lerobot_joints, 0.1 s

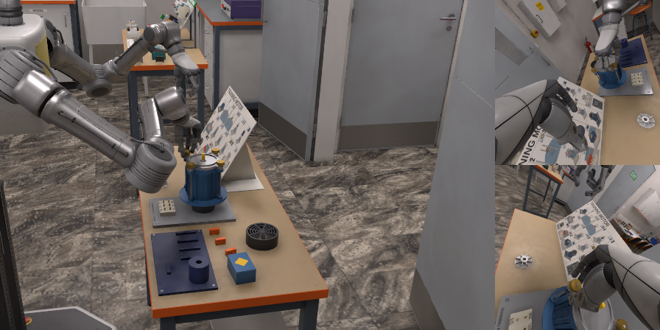R joints 52 32 -68 120 36 -69 40, 532 51 204, 1 -1 -100, 60 80 0, 28, tips 15 28 134, 26 73 135, 7 72 135, -11 43 69. L joints 23 45 0 122 71 -95 -10, 564 318 308, 0 1 -100, -63 78 1, 18, tips 16 -27 122, 17 -75 123, 7 -47 80, -11 -43 71. Torso joints 853. Base. Camera 335 -1644 963, 21 88 -43, 98 -22 4
{"right_j1.pos": 51.5, "right_j2.pos": 32.3, "right_j3.pos": -68.1, "right_j4.pos": 119.8, "right_j5.pos": 36.1, "right_j6.pos": -68.9, "right_j7.pos": 40.4, "right_grip.pos": 27, "right_thumb_x.pos": 15.0, "right_thumb_y.pos": 28.4, "right_thumb_z.pos": 133.7, "right_index_x.pos": 26.3, "right_index_y.pos": 73.3, "right_index_z.pos": 134.9, "right_middle_x.pos": 6.8, "right_middle_y.pos": 72.5, "right_middle_z.pos": 135.3, "right_ring_x.pos": -10.7, "right_ring_y.pos": 43.2, "right_ring_z.pos": 69.3, "left_j1.pos": 23.4, "left_j2.pos": 45.4, "left_j3.pos": 0.4, "left_j4.pos": 122.3, "left_j5.pos": 71.4, "left_j6.pos": -95.4, "left_j7.pos": -9.8, "left_grip.pos": 17, "left_thumb_x.pos": 15.9, "left_thumb_y.pos": -27.1, "left_thumb_z.pos": 121.8, "left_index_x.pos": 17.3, "left_index_y.pos": -75.2, "left_index_z.pos": 123.3, "left_middle_x.pos": 7.2, "left_middle_y.pos": -47.5, "left_middle_z.pos": 80.4, "left_ring_x.pos": -10.6, "left_ring_y.pos": -43.3, "left_ring_z.pos": 71.4, "t1.pos": 853.5, "forward.pos": 0.0, "left.pos": 0.0, "turn_left.pos": 0.0}

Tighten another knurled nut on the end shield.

{"right_j1.pos": 57.1, "right_j2.pos": 36.1, "right_j3.pos": -69.8, "right_j4.pos": 116.7, "right_j5.pos": 55.0, "right_j6.pos": -56.9, "right_j7.pos": 17.2, "right_grip.pos": 26, "right_thumb_x.pos": 15.2, "right_thumb_y.pos": 28.9, "right_thumb_z.pos": 133.7, "right_index_x.pos": 25.8, "right_index_y.pos": 72.6, "right_index_z.pos": 134.9, "right_middle_x.pos": 6.8, "right_middle_y.pos": 70.5, "right_middle_z.pos": 135.3, "right_ring_x.pos": -10.7, "right_ring_y.pos": 43.5, "right_ring_z.pos": 70.7, "left_j1.pos": 23.3, "left_j2.pos": 45.5, "left_j3.pos": 0.5, "left_j4.pos": 122.3, "left_j5.pos": 71.5, "left_j6.pos": -95.4, "left_j7.pos": -9.9, "left_grip.pos": 17, "left_thumb_x.pos": 15.4, "left_thumb_y.pos": -27.3, "left_thumb_z.pos": 121.6, "left_index_x.pos": 17.2, "left_index_y.pos": -75.4, "left_index_z.pos": 123.2, "left_middle_x.pos": 7.2, "left_middle_y.pos": -47.5, "left_middle_z.pos": 80.5, "left_ring_x.pos": -10.7, "left_ring_y.pos": -43.3, "left_ring_z.pos": 71.5, "t1.pos": 853.5, "forward.pos": 0.0, "left.pos": 0.1, "turn_left.pos": 0.0}
